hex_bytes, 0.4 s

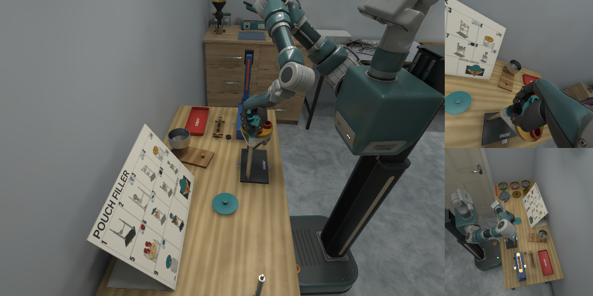R 104 469 654, 0 100 0, -82 0 57, 19, tips 15 29 124, 24 62 125, 6 64 125, -10 42 56, -22 41 51. Base. Camera 734, 0 65 76, 100 0 0

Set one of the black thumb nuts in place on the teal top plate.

8057FF856800800800F37800800800800800800800800800800800800800800800800800800
